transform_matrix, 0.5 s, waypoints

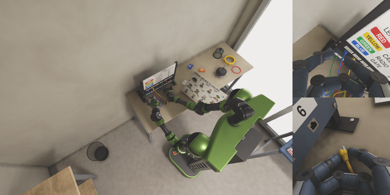R 706 -268 863, 33 -68 -66, -94 -28 -18, 0, tips 0 -10 145, 12 20 148, -12 -22 97. L 660 95 1151, 81 -21 -55, 14 -83 53, 0, tips 0 13 146, 12 -21 146, -12 22 97. Base. Camera 146 537 2552, 35 -27 -89, -68 -73 -5
right matrix: 0.063 -0.942 0.329 0.706 -0.679 -0.282 -0.677 -0.268 0.731 -0.181 -0.658 0.863; gripper: 0.000; thumb: 0.000 -0.010 0.145; index: 0.012 0.020 0.148; middle: -0.012 -0.022 0.097
left matrix: 0.569 0.143 0.810 0.660 0.511 -0.833 -0.212 0.095 0.645 0.535 -0.547 1.151; gripper: 0.000; thumb: 0.000 0.013 0.146; index: 0.012 -0.021 0.146; middle: -0.012 0.022 0.097
base: 0.000 0.000 0.000

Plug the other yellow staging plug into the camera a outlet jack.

right matrix: 0.002 -0.923 0.384 0.703 -0.723 -0.266 -0.637 -0.270 0.691 -0.276 -0.668 0.860; thumb: 0.000 -0.005 0.145; index: 0.012 0.000 0.141
left matrix: 0.569 0.143 0.810 0.661 0.511 -0.833 -0.212 0.095 0.645 0.534 -0.547 1.151; index: 0.012 -0.022 0.146
